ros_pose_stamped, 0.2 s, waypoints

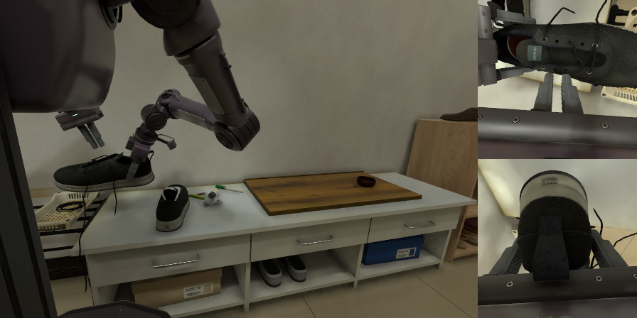R 489 -74 568, 24 42 -88, -97 0 -26, 81. L 493 22 660, 14 -34 -93, 8 94 -33, 10. Base. Camera -331 -235 808, 93 -25 -25, -25 -97 2
right_pose: {position: {x: 0.4890, y: -0.0743, z: 0.5681}, orientation: {x: -0.705, y: 0.664, z: 0.061, w: 0.242}}
right_gripper: {position: 0.0812}
left_pose: {position: {x: 0.4929, y: 0.0223, z: 0.6604}, orientation: {x: 0.029, y: 0.982, z: -0.170, w: 0.074}}
left_gripper: {position: 0.0104}
base: {forward: 0.0000, left: 0.0000, turn_left: 0.000}

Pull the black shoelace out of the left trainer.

right_pose: {position: {x: 0.4885, y: -0.0736, z: 0.5688}, orientation: {x: -0.699, y: 0.669, z: 0.061, w: 0.247}}
right_gripper: {position: 0.0714}
left_pose: {position: {x: 0.4928, y: 0.0222, z: 0.6603}, orientation: {x: 0.030, y: 0.982, z: -0.169, w: 0.074}}
left_gripper: {position: 0.0134}
base: {forward: 0.0001, left: 0.0002, turn_left: 0.000}
